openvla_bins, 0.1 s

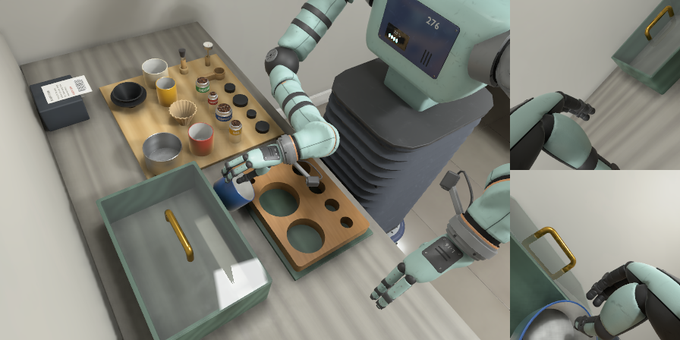R -44 19 800, -70 51 50, -65 -16 -74, 24, tips 13 21 105, 18 58 106, 4 58 105. L 224 171 560, -8 61 79, 85 -38 37, 81, tips 13 10 103, 18 -89 104, 3 -89 105. Base. Camera 1529, 8 -61 -79

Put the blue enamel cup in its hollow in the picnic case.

125 130 130 128 128 128 76 128 128 128 128 128 128 128 128 128 128 128 128 128 128 128 255 128 128 128 128 128 128 128 128 128 128 128 128
